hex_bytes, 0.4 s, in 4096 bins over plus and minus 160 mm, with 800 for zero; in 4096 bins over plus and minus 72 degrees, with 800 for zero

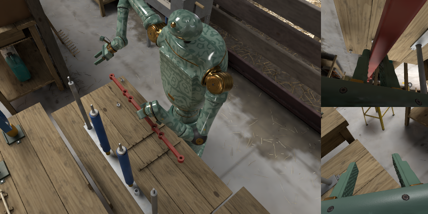R -411 1132 1206, -81 57 -16, -15 6 99, 60. L -98 1181 824, -33 82 47, -81 0 -58, 18. Base. Camera 1443, 0 81 59, 100 -1 0

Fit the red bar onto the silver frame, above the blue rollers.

7C59F46367D67987BA7486C2B0B36D7F67F77F1FE6800800800
